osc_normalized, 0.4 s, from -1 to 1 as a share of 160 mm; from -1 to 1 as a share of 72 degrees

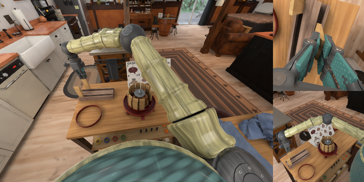R 882 181 207, 1 0 -100, 97 -26 0, 8. Base. Camera 126 -26 705, 65 -23 -72, -33 -94 0

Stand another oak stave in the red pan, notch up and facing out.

[-0.288, -0.315, 0.393, -0.003, 0.001, 0.060, 0.99, 0.000, 0.000, 0.000]
